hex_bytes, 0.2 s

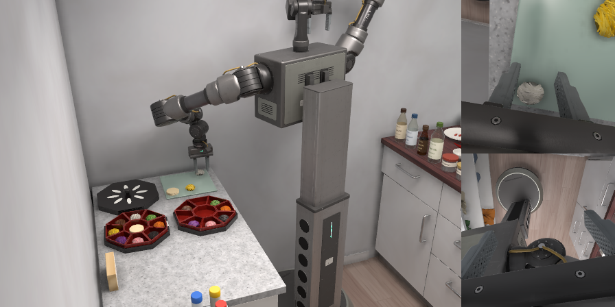R 391 398 2202, 0 100 1, 82 0 57, 110. L -174 1013 2026, 1 100 0, -96 0 -28, 44. Base. Camera 1936, -1 42 91, 100 3 0

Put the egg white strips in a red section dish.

80080080080080080000063B7FE80780180681A98D800800800
